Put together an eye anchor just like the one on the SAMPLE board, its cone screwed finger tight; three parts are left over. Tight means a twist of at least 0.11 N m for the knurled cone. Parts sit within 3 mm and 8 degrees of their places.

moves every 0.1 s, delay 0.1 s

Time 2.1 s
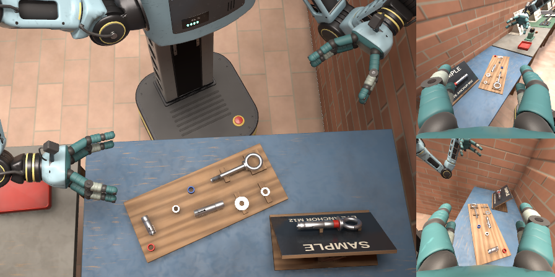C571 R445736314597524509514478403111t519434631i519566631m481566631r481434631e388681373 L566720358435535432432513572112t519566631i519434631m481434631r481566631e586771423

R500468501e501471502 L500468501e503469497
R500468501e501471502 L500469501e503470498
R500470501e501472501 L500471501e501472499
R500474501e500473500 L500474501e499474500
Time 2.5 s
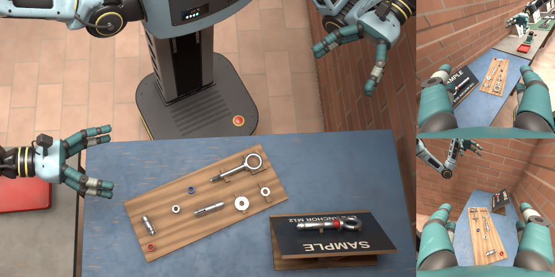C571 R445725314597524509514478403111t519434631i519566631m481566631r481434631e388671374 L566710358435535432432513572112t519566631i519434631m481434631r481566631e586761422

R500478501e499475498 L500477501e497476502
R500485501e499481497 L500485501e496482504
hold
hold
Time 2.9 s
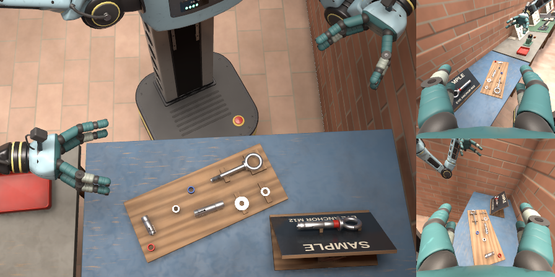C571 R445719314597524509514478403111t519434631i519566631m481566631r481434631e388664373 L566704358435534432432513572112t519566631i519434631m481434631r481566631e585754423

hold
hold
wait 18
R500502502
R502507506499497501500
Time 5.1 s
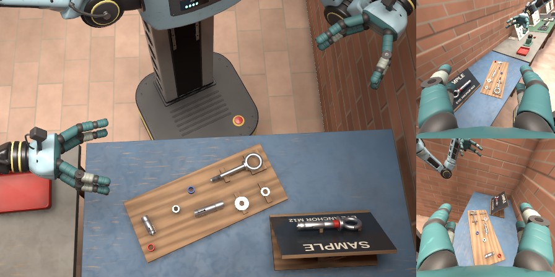C571 R445719314597524509514478403111t519434631i519566631m481566631r481434631e388664373 L566704358435534432432513572112t519566631i519434631m481434631r481566631e585754423

R504516513499492503500e495509497
R507528522497486506500e491516494
R510540530495480508500e487524492
R511550537492474510500e486530489
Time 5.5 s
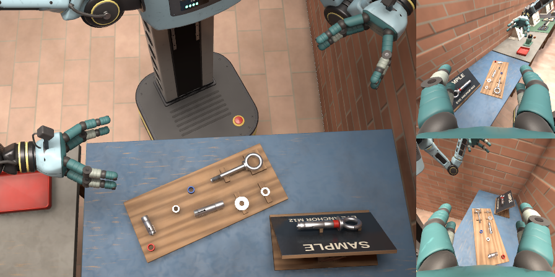C571 R447727320593529520528477407111t519434631i519566631m481566631r481434631e386668371 L566704358435534432432513572112t519566631i519434631m481434631r481566631e585754423

R512557541488468512500e486537486
R512563541483464513500e487543484
R512566537477461513500e488548484
R512567528471460511500e491552483
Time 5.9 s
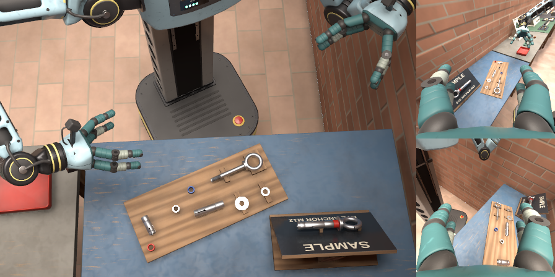C571 R451748334575546547563469429111t519434631i519566631m481566631r481434631e381682366 L566704358435535432432513572112t519566631i519434631m481434631r481566631e585754423

R514565516465460510500e495554483
R519560502460461507500
R526552487456464505500
R532541476455468502500
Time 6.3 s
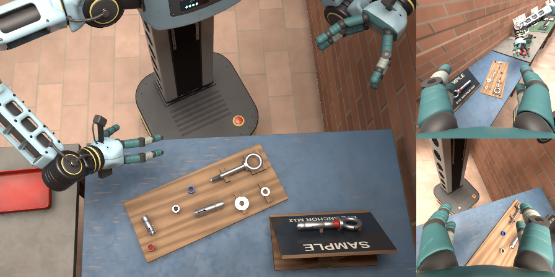C571 R456769336548572550588456481111t519434631i519566631m481566631r481434631e380701360 L566704358435535432432513572112t519566631i519434631m481434631r481566631e586754423

R537530468455473500500
R540518464457478498500
R540508464461483497500
R536500468467487496500
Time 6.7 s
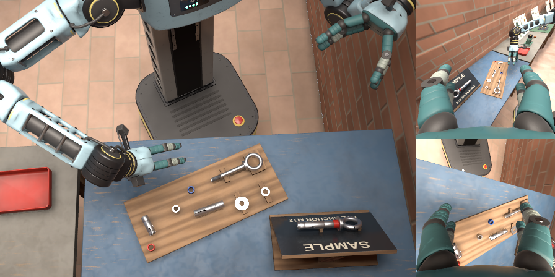C571 R468777324538590522586457528111t519434631i519566631m481566631r481434631e385716355 L566704358435535432432513572112t519566631i519434631m481434631r481566631e586754423

R529496475474491496500
R519495483482494497500
R510497491489497498500
hold
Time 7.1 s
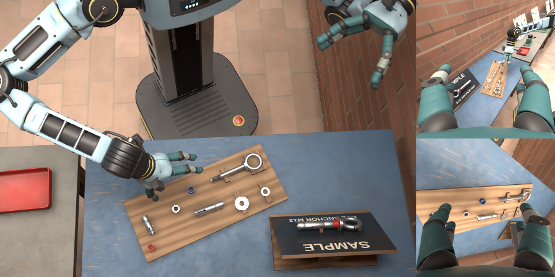C571 R477776317540591504581462546111t519434631i519566631m481566631r481434631e388721353 L566704358435535432432513572112t519566631i519434631m481434631r481566631e586754423

hold
hold
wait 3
R500501502
hold
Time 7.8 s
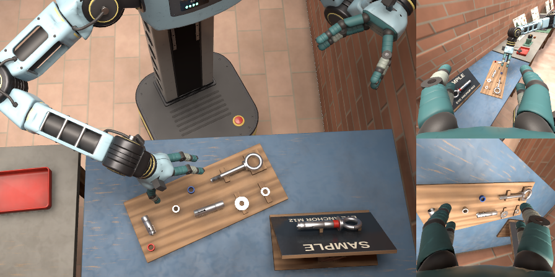C571 R477776317541591502581463546111t519434631i519566631m481566631r481434631e388721353 L566704358435534432432513572112t519566631i519434631m481434631r481566631e586754423

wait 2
L499501501
L496503498499502498500
L489509490498506494500
L480519480497511487500
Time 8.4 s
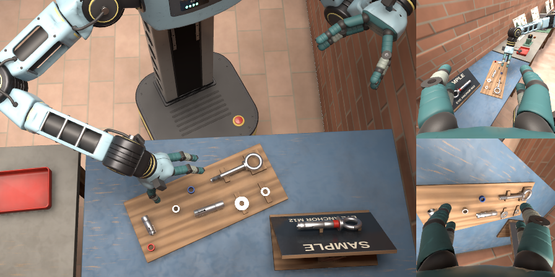C571 R477776317541591502581463546111t519434631i519566631m481566631r481434631e388721353 L565704358435535433433514573112t519566631i519434631m481434631r481566631e585754422

L468531470496517480500
L456545463494523474500
L445559460492530468500
L437574463491536464500e494494484
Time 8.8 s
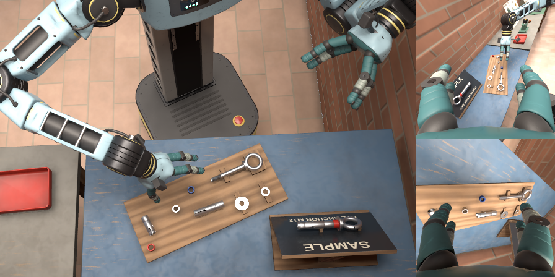C571 R477776317541591502581463546111t519434631i519566631m481566631r481434631e388721353 L554715347431547445454531583112t519566631i519434631m481434631r481566631e584753418

L434587471490541461500e494493484
L436597481489545460500e494494486
L443603493489548460500e493495486
L453602503491548462500e493496487
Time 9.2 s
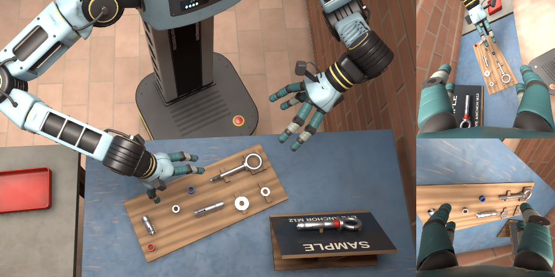C571 R477776317541591502581463546111t519434631i519566631m481566631r481434631e388721353 L533744338437572470513548587112t519566631i519434631m481434631r481566631e581751413

L465595511493546466500e494496489
L478583515495541472500e495496491
L487566516496533478500e497497494
L494545513498523485500
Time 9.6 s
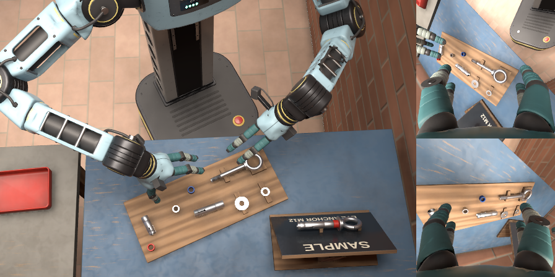C571 R477776317541591502581463546111t519434631i519566631m481566631r481434631e388721353 L522775341458590491569538561112t519566631i519434631m481434631r481566631e580750410

L498524508499513491500
hold
L500503502
hold
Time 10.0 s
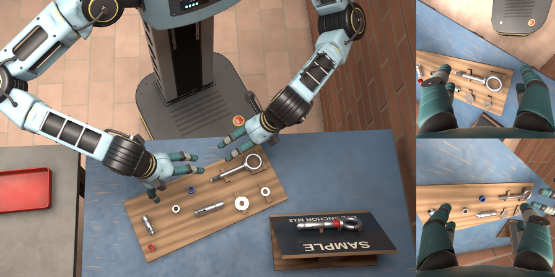C571 R477776317541591502581463546111t519434631i519566631m481566631r481434631e388721353 L521784344467594496582531548112t519566631i519434631m481434631r481566631e579750409

hold
hold
hold
L500500502
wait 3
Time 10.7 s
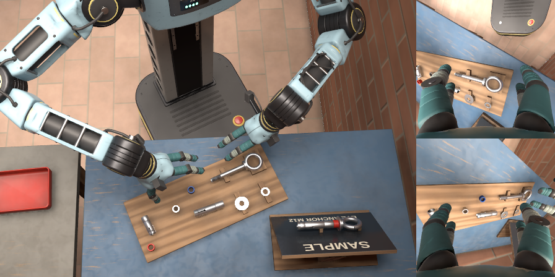C571 R477776317541591502581463546111t519434631i519566631m481566631r481434631e388721353 L521784344467594496582531548112t519566631i519434631m481434631r481566631e579750409

R502499502497499501500t500502500i500498500m500498500r500502500 L501502499497508498500t500498500i500502500m500503500r500498500
R504497503494498502500t500512500i500488500m500488500r500512500 L502502498495516496500t500488500i500512500m500512500r500488500
R507496504491496503500 L503503496492526494500t500488500i500512500m500512500r500488500
R509495504489495503500t500511500i500489500m500489500r500511500 L503503494491533492500t500489500i500511500m500511500r500489500
R510494504487494504500t500511499i500489499m500490499r500510499 L503504494490537491500t500489500i500511500m500511500r500489500
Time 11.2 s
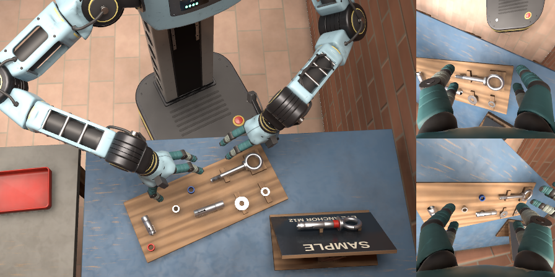C571 R478775317539592497580468551095t519445631i519556632m481556632r481444632e388722352 L522784343470595497591529530095t519555631i519444631m481444631r481556631e580748407

R511493505485493505500t500511497i500489499m500489499r500511499 L504504493490539490500t500489497i500511499m500511499r500489499
R512493505485493506500t500511493i500489495m500489495r500511495 L504504493491539491500t500489493i500511495m500511494r500489495
R511494505486493506500t500516485i500487488m500487488r500512488 L504504493492539491500t500486485i500511488m500511488r500489488
R511495503487493506500t500515484i500483482m500483482r500517482 L504504493494539491500t500485484i500517482m500516482r500483482
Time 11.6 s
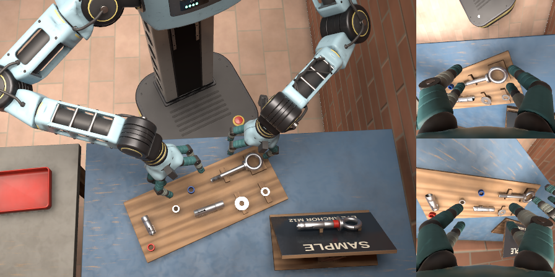C571 R482773318533593483577484562064t519461625i519542627m481542627r481458627e391725351 L524786340481598498596519479065t519540625i519458628m481458627r481542628e579743402

R511496501488494506500t500506498i500492499m500491499r500509499 L504504493494540491500t500494499i500509499m500509499r500491499
R511497500488494506500t500499499i500498495m500497495r500503495 L504504494495539491500t500500499i500503495m500504495r500497495
R511498499489495505500t500500499i500499498m500499498r500501498 L504505494496539492500t500500499i500500499m500500499r500500499
R509500500491495505500t500508494i500490494m500490494r500510494 L504506494497536492500t500491493i500511494m500511494r500489494
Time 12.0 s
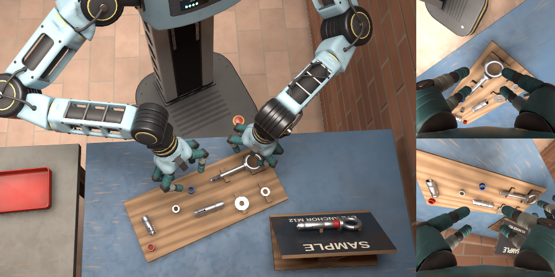C571 R485772318529592474573496568050t519467619i519533621m481533621r481467621e396729348 L525787338489599499581509442050t519533620i519467621m481467620r481533621e578739398

R508501502492496504500t500503495i500498495m500498495r500502495 L504506495498533493500t500497495i500502495m500503495r500498495
R504502505494497504500t500501499i500498499m500498499r500502499 L503506496498529494500t500499499i500503498m500503498r500497498
R501502507t500506497i500491495m500491495r500509495 L503507496499524495500t500494497i500510495m500510495r500490495
R498503508498499502500t500501499i500499499m500500499r500501499 L502508497499518496500t500499499i500500499m500500499r500500499
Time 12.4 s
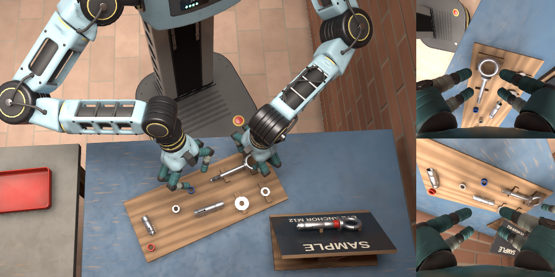C571 R487772318526591468570506571041t519471614i519529616m481529616r481471616e398731347 L526789336496600500554502416041t519529614i519471616m481472615r481529616e576736395

R497503508t500505497i500493497m500494497r500506497 L501509498500513497500t500496497i500505497m500505497r500495497
Rt500496500i500504499m500504499r500496499 Lt500504500i500495499m500495499r500505499
Lm500496499
Rm500504499
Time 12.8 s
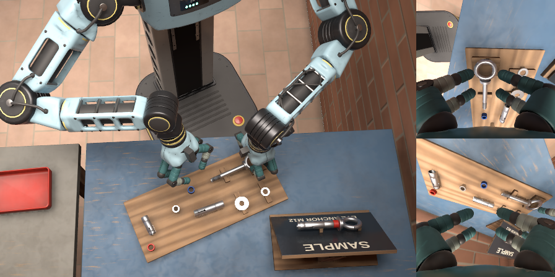C571 R487772320525591467569507572034t519474612i519525613m481525613r481475613e398731348 L527792335500600500541500409036t519526612i519474613m481475613r481526613e575736394

hold
hold
L501509501
L502517502499501499500
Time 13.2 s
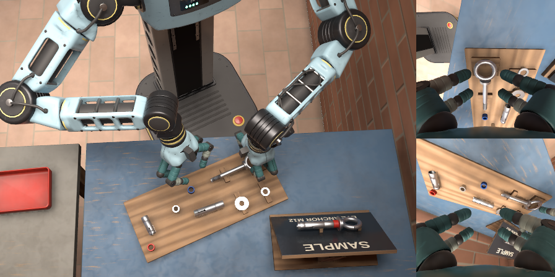C571 R487772320525591467569507572040t519472612i519528613m481528612r481472613e398731348 L527792335500600500541500409041t519528613i519471613m481472613r481529613e575736394

L502524502
L501525502
L501523502
L500519502
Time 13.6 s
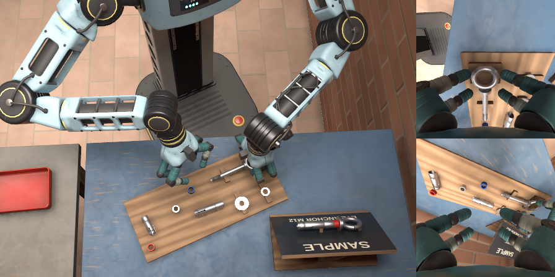C571 R487772320525591467569507572040t519472612i519528613m481528612r481472613e398731348 L527800335500600500540500409041t519528613i519471613m481472613r481529613e574739395

L500512501
hold
L500504501
hold
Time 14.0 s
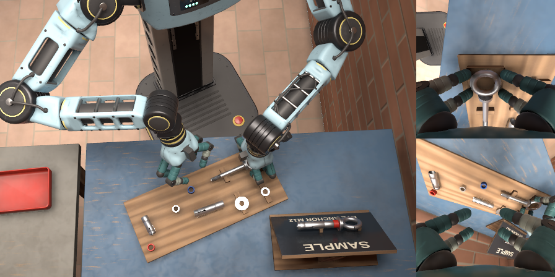C571 R487772320525591467569507572040t519472612i519528613m481528612r481472613e398731348 L527802335500600499540499409041t519528613i519472613m481472613r481529613e574739396

hold
L500502501
L500500501
L500499500m500499501
L499499500
L499500500
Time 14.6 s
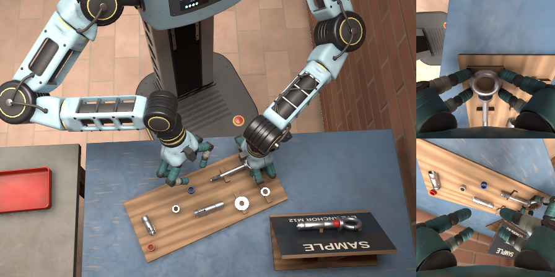C571 R487772320525591467569507572040t519472612i519528613m481528612r481472613e398731348 L527802335500600500540499409041t519528613i519471613m481471613r481529613e574739395

L499502501
L499503501
L500505501m500501500
hold
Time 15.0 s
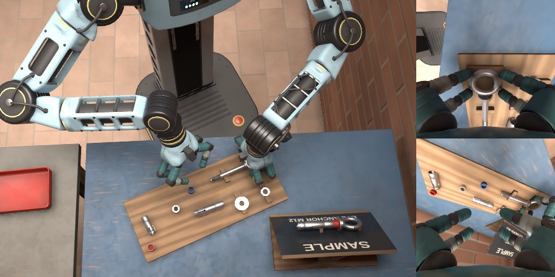C571 R487772320525591467569507572040t519472612i519528613m481528612r481472613e398731348 L527802335500600499540499409041t519528613i519471613m481471613r481529613e573739395

hold
L500504501
hold
hold
Lt500497497i500503497m500503497r500497497
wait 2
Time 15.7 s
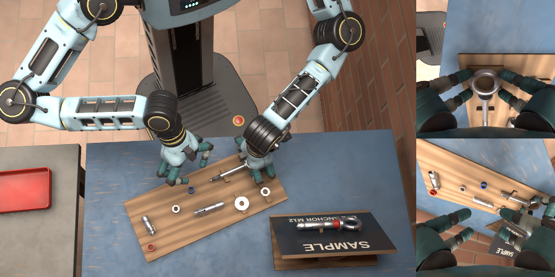C571 R486772320525591467569507572040t519472612i519528613m481528612r481472613e398731348 L527802335500600499540499409038t519527611i519473611m481473612r481527612e573739395

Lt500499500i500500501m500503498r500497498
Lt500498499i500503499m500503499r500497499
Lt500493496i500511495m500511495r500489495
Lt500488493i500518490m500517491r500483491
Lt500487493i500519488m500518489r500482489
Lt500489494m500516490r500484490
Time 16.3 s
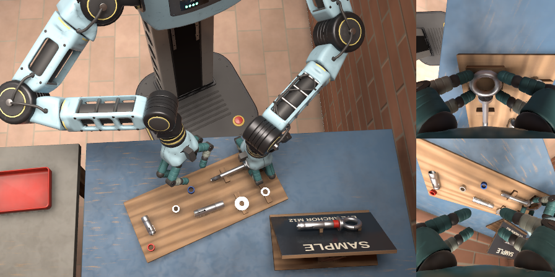C571 R487772320525591467569507572040t519472612i519528613m481528612r481472613e398731348 L527802335500600499540499409029t519523608i519477609m481478608r481522609e573739396

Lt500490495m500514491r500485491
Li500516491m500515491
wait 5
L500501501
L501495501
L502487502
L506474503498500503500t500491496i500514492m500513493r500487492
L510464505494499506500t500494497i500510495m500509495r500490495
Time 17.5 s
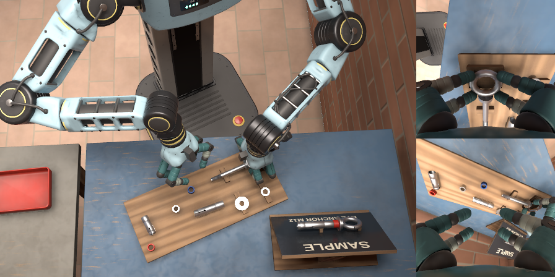C571 R487772320525591467569507572040t519472612i519528613m481528612r481472613e398731348 L528799335500600499541499409028t519523608i519478608m481479609r481522609e575739396

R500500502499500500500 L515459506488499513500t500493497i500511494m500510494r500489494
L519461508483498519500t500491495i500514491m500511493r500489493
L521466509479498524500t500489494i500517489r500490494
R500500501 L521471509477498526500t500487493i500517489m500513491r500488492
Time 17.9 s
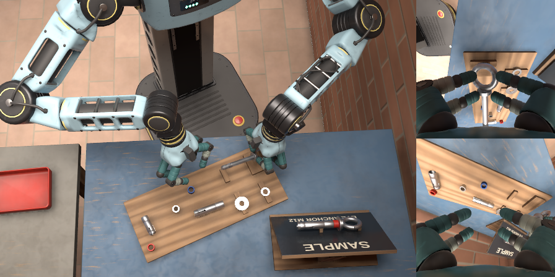C571 R487772320525591466569508572040t519472612i519528613m481528612r481472613e397731348 L533786337482597482543491410013t519517607i519488603m481488604r481512604e589738407

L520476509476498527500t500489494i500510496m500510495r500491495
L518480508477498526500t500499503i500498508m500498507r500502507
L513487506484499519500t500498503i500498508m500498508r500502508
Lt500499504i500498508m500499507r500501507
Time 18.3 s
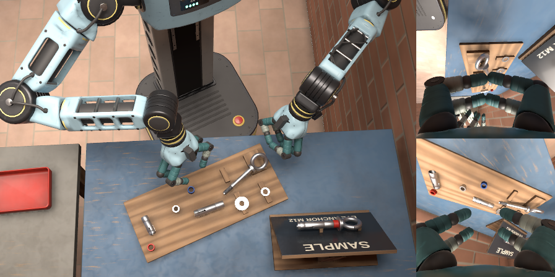C571 R487772320525591466569508572040t519472612i519528613m481528612r481472613e397731348 L538779339457581459548482414002t519511607i519493606m481491606r481509606e600740427

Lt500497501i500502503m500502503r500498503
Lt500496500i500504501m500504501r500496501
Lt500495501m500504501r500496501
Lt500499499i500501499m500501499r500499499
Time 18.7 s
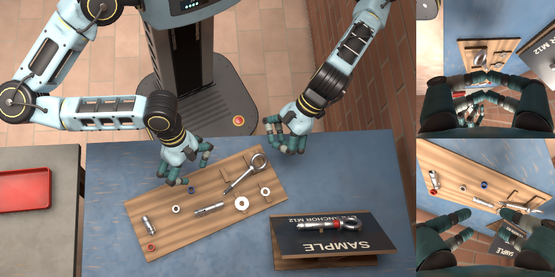C571 R487772320525591466569508572040t519472612i519528613m481528612r481472613e397731348 L538778339455578457549482415000t519507609i519494609m481493609r481507609e601740429

L498502499504498497500t500501499i500499499m500500499r500500499
L496505496511496492500t500505499i500496499m500496499r500504499
L493509493518493487500t500506500i500492500m500493500r500507500
L492512491523491483500t500506500m500493500r500507500
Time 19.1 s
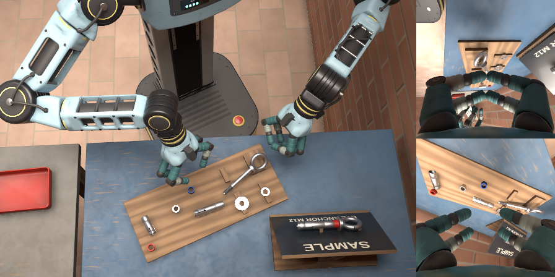C571 R487772320525591466569508571040t519472612i519528613m481528612r481472613e398731348 L538780338461585464551487415004t519511609i519491609m481490609r481509609e599740423

L491514490525490480500t500504500
L491515489525489479500i500497500r500503500
L491517490524489478500
L490518491523488478500
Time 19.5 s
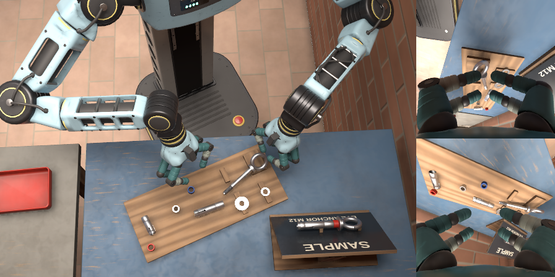C571 R487772320525591466569508571040t519472612i519528613m481528612r481472613e398731348 L535785334485598487559498420013t519515609i519486609m481486609r481515609e587737404

L490519493520489479500
L491519495517491481500
L492519497512493485500
L494518500508496489500
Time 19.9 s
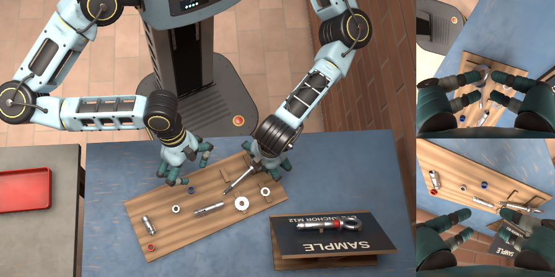C571 R486772320525591466570508571040t519472612i519528613m481528612r481472613e398731348 L533791333507599508568501427013t519515609i519485609m481485609r481515609e572734392

L496514502504498494500
hold
hold
L500501501
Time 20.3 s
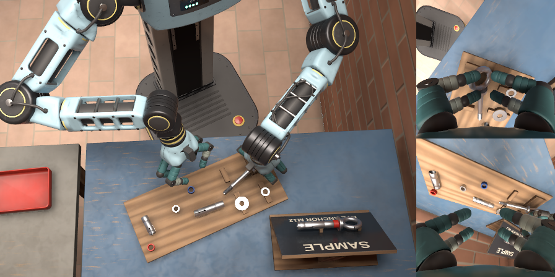C571 R486772320525591466569508572040t519472612i519528613m481528612r481472613e397731348 L532795333512599512569500428013t519515609i519485609m481485609r481515609e568735390

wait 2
L498502503
L497504505500499500500
L495505506
L495505507
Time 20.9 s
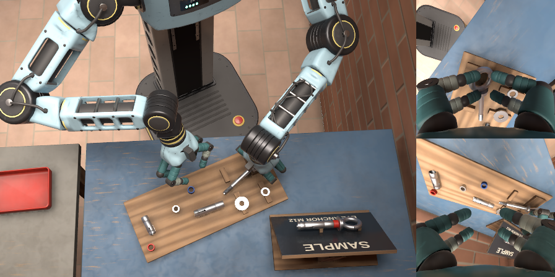C571 R486772320525591466569508572040t519472612i519528613m481528612r481472613e397731348 L531796334512599512570500429013t519515609i519485609m481485609r481515609e568735390

L495505507
L495505507
L496504506
L496504505
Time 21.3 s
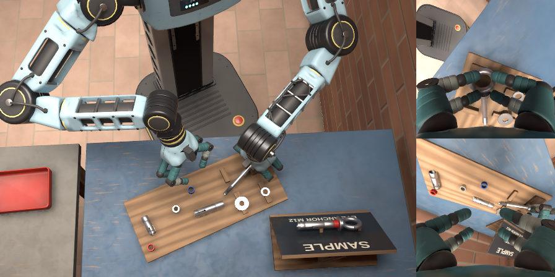C571 R486772320525591466569508572040t519472612i519528613m481528612r481472613e397731348 L529797336512599512570500429013t519515609i519485609m481486609r481515609e568736391

hold
hold
hold
hold
